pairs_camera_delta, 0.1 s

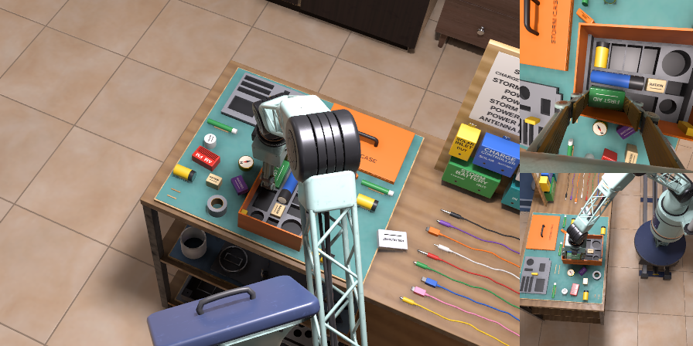R 47 -10 2079, 4 40 92, -40 84 -35, 87. Base. Camera 2612, 4 -54 -84

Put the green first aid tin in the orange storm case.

position x=+0 y=+1 z=-1 rotation rx=-0.3 ry=-0.3 rz=+0.2 grip=+15 | base forward=+0 left=+0 turn_left=+0.0
